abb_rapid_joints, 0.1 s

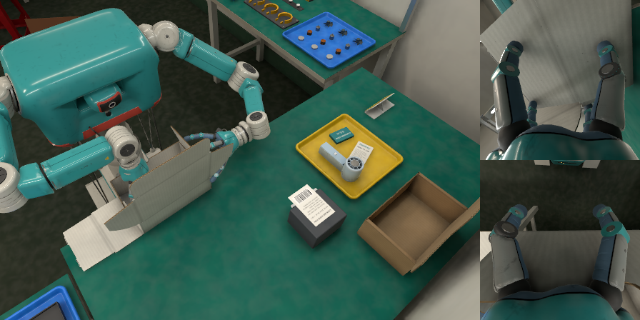R joints 93 33 -76 106 87 -86 44, 405 -37 13, 3 0 -100, 67 74 2, 119, tips 0 -66 123, 66 0 124, 0 66 123, -66 0 123. L joints 42 49 -26 93 136 -64 -52, 486 140 107, -6 -99 -9, -34 11 -93, 126, tips 0 72 123, 72 0 123, 0 -73 123, -76 0 121. Torso joints 265. Base. Camera 1050 -123 941, -47 35 -81, 59 81 0
T_ROB_R: MoveAbsJ [92.6,33.1,-76.0,106.0,87.4,-86.4,44.2], vmax, fine, tool0;
T_ROB_R: g_MoveTo 118.7;
T_ROB_R: Set_thumb [0.0,-66.0,123.4];
T_ROB_R: Set_index [66.3,0.0,123.6];
T_ROB_R: Set_middle [0.0,66.1,123.0];
T_ROB_R: Set_ring [-65.7,0.0,123.5];
T_ROB_L: MoveAbsJ [42.1,48.6,-25.7,92.7,135.8,-64.1,-52.4], vmax, fine, tool0;
T_ROB_L: g_MoveTo 126.1;
T_ROB_L: Set_thumb [0.0,72.1,123.4];
T_ROB_L: Set_index [71.8,0.0,123.0];
T_ROB_L: Set_middle [0.0,-72.6,123.1];
T_ROB_L: Set_ring [-76.4,0.0,121.5];
Set_torso [264.9];
Set_base [0.0,0.0,0.0];

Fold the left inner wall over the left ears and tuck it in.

T_ROB_R: MoveAbsJ [91.5,33.2,-76.1,105.4,87.8,-85.6,43.2], vmax, fine, tool0;
T_ROB_R: Set_thumb [0.0,-66.1,123.0];
T_ROB_R: Set_index [66.1,0.0,123.6];
T_ROB_R: Set_middle [0.0,66.3,123.1];
T_ROB_R: Set_ring [-57.9,0.0,125.2];
T_ROB_L: MoveAbsJ [47.7,52.4,-31.9,94.6,131.1,-62.5,-39.8], vmax, fine, tool0;
T_ROB_L: g_MoveTo 124.5;
T_ROB_L: Set_thumb [0.0,67.7,124.4];
T_ROB_L: Set_index [66.1,0.0,125.0];
T_ROB_L: Set_middle [0.0,-66.3,125.1];
T_ROB_L: Set_ring [-66.0,0.0,124.9];
Set_base [-0.2,0.0,0.0];
